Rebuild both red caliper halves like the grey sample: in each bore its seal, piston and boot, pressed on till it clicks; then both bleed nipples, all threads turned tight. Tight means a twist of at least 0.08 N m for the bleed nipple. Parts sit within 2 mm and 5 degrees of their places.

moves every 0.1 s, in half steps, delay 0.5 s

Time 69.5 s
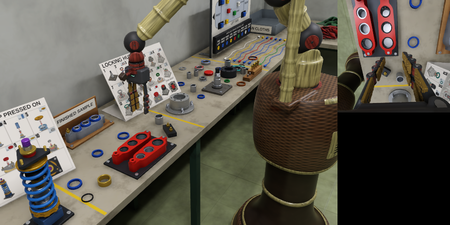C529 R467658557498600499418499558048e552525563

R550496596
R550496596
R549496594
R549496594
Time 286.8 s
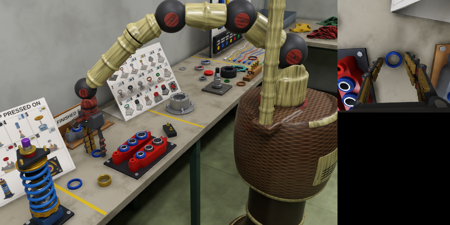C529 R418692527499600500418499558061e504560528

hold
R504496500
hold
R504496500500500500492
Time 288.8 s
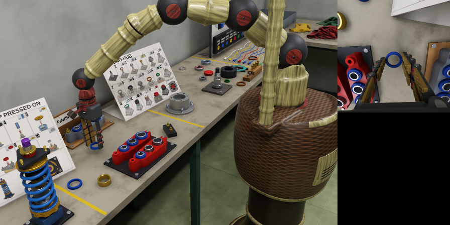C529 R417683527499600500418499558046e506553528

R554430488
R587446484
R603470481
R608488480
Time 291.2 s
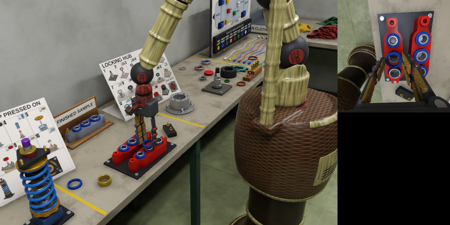C529 R473677517499600500418500558046e533522523

R503502498
hold
R504500500
R504500500
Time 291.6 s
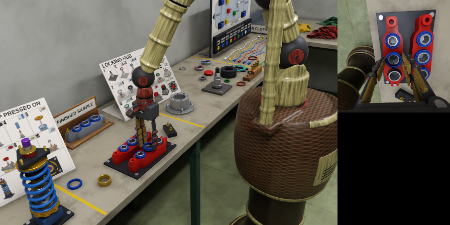C529 R472679517498600500418499558046e533523523

R503502501
hold
hold
hold
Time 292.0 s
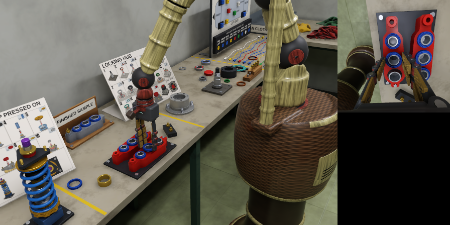C529 R473680516498600500418499558046e532523522

R503496501500500500510
R503496501500500500507e485504495
Re488504496
hold
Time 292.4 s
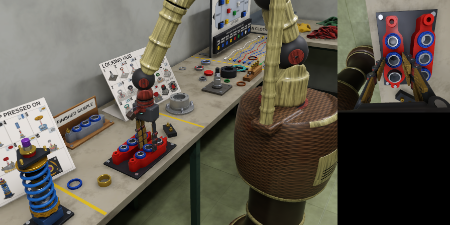C529 R473681516498600500418499558046e532524522

hold
R504488500
R503478501
R503480501500500500500
R503490501
hold
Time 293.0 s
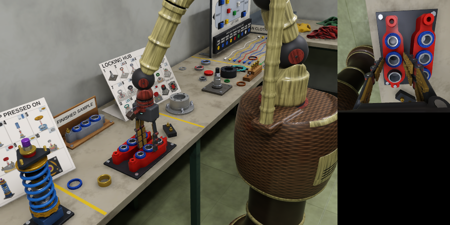C529 R473681517498600500418499558053e531523522

hold
hold
R503496498500500500483
hold
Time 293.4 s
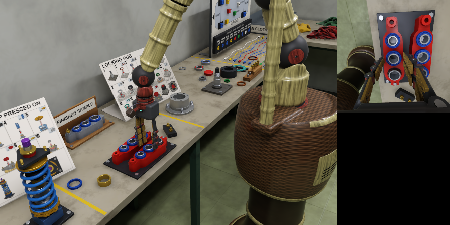C529 R473678517498600500418499558053e533522523

hold
hold
hold
hold
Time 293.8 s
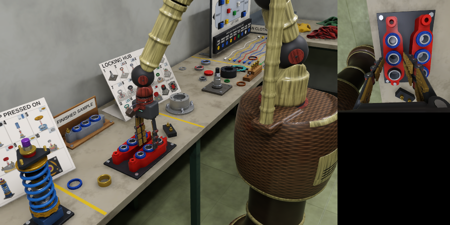C529 R473678517499600500418499558053e533522523

R503500501
R503504501
R503508501
R503510501
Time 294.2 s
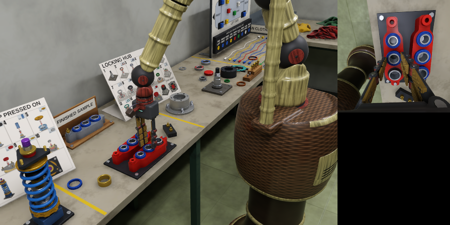C529 R473678517499600500418499558036e533522523

R503512501
R503518501
R504524500
R503530501
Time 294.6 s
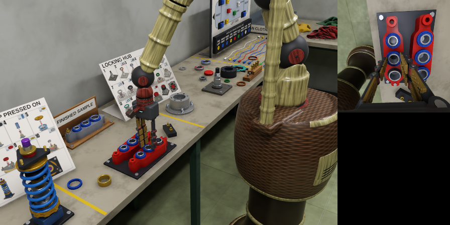C529 R473679517499600500418499558036e532523523

R503532501
hold
R504522500500500500503
R504500500
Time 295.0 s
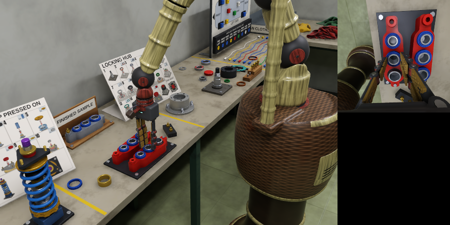C529 R473680517499600500418499558037e531523523

R504480500501500502517
R504458500
R506454499
R507472500
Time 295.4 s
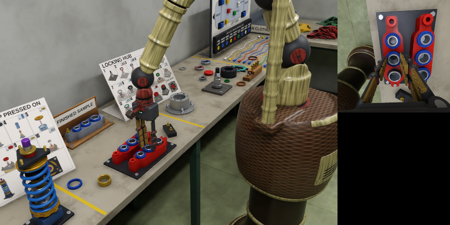C529 R472680517499600499418500558037e530524523

hold
hold
hold
hold
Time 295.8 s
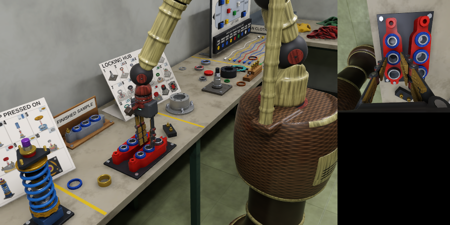C529 R472674516499600500418499558043e535519523

R504496500
hold
hold
hold
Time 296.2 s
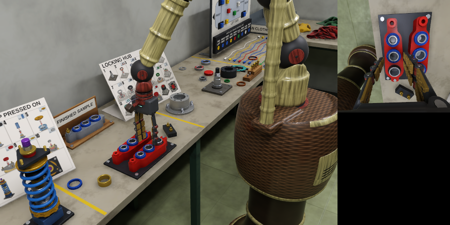C529 R472673517499600500418499558054e535519523

R479486489500500500513
R453478477
R428482467
R413490462
R407494459
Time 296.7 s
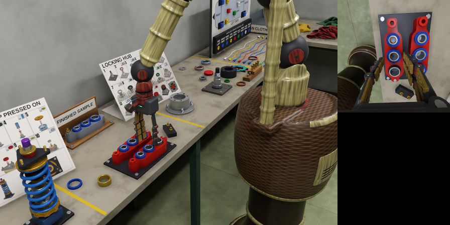C529 R473673517499600500418499558054e535519523

R408496458
R410496457
R408496458
R408494458
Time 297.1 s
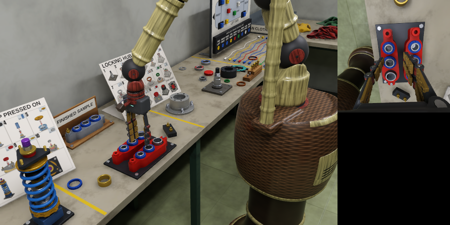C529 R461671511499600500418499558056e529523520

R408496458
R408498458
R412504456
R422522450
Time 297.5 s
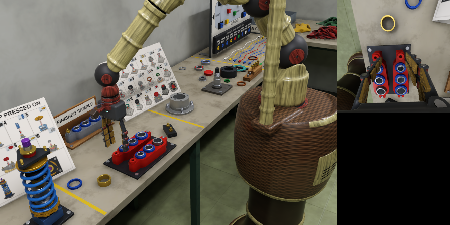C529 R440670502500600500418500558067e518534515

R434538447
R459550452
R481548462
R497532476
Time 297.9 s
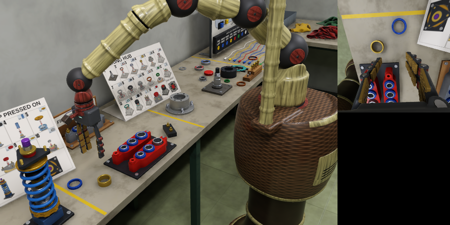C529 R419671493500600500418500558067e508550510

R503512489
R502500496
hold
hold
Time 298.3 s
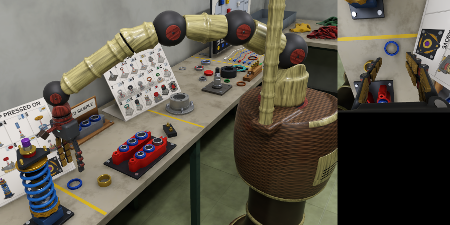C529 R406680482500600500418500558067e501569504

hold
R507526500
R507550500
R507546500
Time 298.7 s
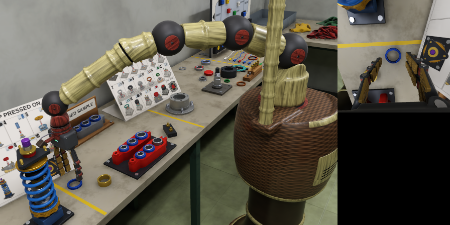C529 R405683480499600500418499558067e501571504

R504520500
R504502500
hold
hold
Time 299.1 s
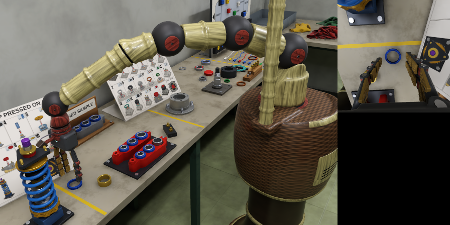C529 R406688480499600500418499558067e500575503

R503496501500500500479
hold
hold
R504494500
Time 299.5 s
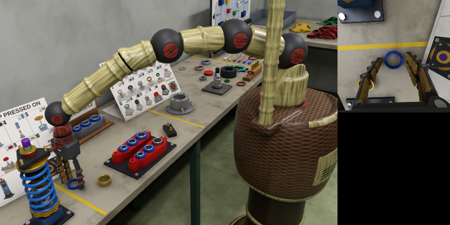C529 R406693480499600500418499558067e500577503

hold
hold
hold
hold
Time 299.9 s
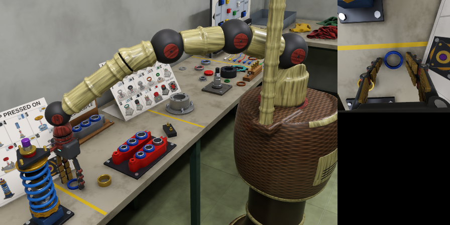C529 R406693480499600500418499558067e499578503

R504496500500500500492
hold
R504490500
R504478500
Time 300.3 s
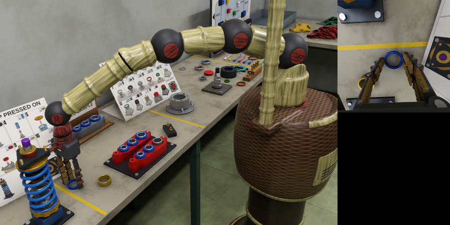C529 R406693480499600500418499558053e500577503

R503460501
R504444502
R506448501
R506472501500500500504
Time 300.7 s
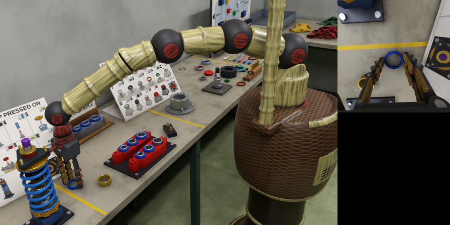C529 R406693480499600500418500558052e500577503

hold
R502498499
hold
hold
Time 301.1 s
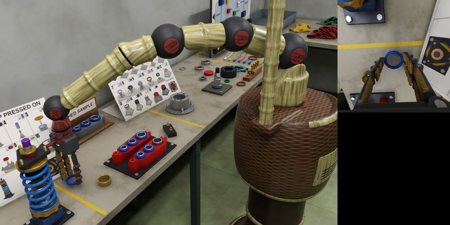C529 R406684480499600500418499558052e501570504

hold
hold
hold
R509474518
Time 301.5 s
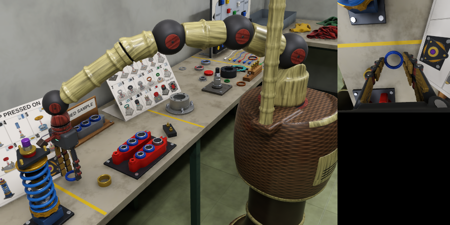C529 R406683480499600500418500558052e501570504

R518448536
R537434552
R560444559
R578462558
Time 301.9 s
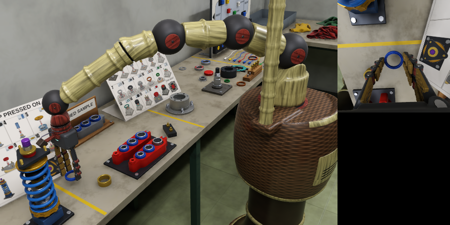C529 R406683480499600500418499558052e501570504

R589480556
R594494553
R595496552
R595496552
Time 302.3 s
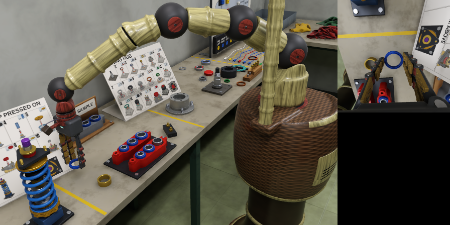C529 R413672490498600499418499558052e507553509

R595496552
R595496552
R597496551
R597496551
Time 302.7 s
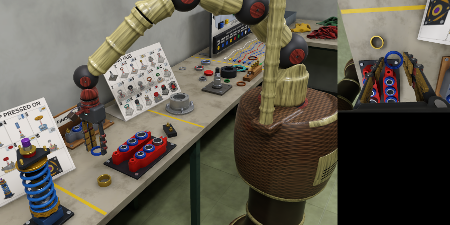C529 R432670502498600499418499558052e517536516

R595498552
R594498550
R592502549
R577512542
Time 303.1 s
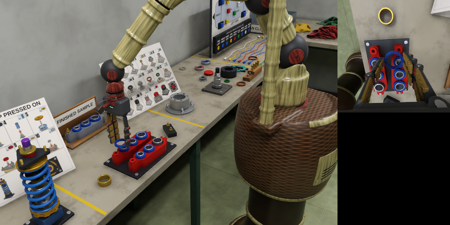C529 R453670513498600499418499558052e528525521

R558522530
R534520517
R513512506
R506504501
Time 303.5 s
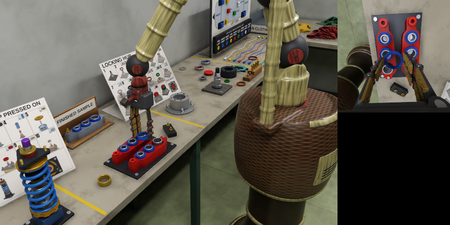C529 R473670524498600499418499558052e538517527

hold
hold
hold
R502506499
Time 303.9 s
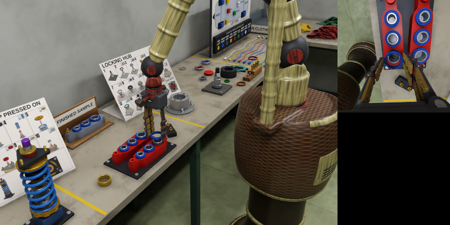C529 R481675528499600500418499558052e539517529

R500516500
R501518502
R503512501
R503504501
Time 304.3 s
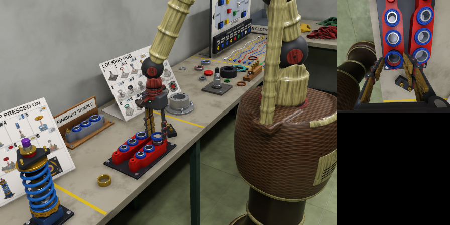C529 R481675528499600500418499558052e539517529

R502500499
R503500498
hold
R504500500
